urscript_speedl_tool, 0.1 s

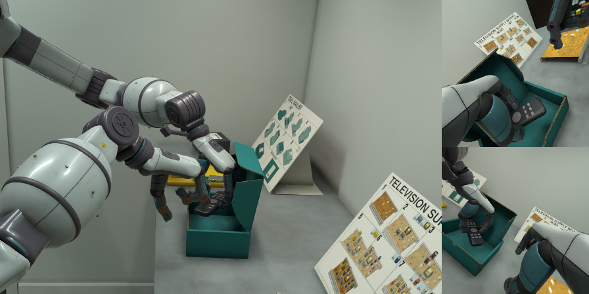R -40 448 912, 20 97 14, 95 -23 23, 39, tips 22 17 153, 21 99 155, 9 54 93. L 25 511 1112, -1 100 1, -91 -1 41, 38, tips 22 -28 153, 30 -86 155, 5 -87 155. Base. Camera 1439, 3 31 95, 100 -8 0

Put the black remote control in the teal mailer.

speedl(in_tool([0.000, 0.000, 0.000, 0.00, 0.00, 0.00]), a=5) # right
rq_move(171) # right
set_thumb([0.000, 0.000, 0.000]) # right
set_index([0.000, 0.000, 0.000]) # right
set_middle([0.000, 0.000, 0.000]) # right
speedl(in_tool([-0.001, -0.009, 0.076, 0.00, 0.00, 0.00]), a=5) # left
rq_move(205) # left
set_thumb([0.000, 0.000, 0.000]) # left
set_index([0.000, 0.000, 0.000]) # left
set_middle([0.000, 0.000, 0.000]) # left
set_base([0.000, 0.000, 0.00])
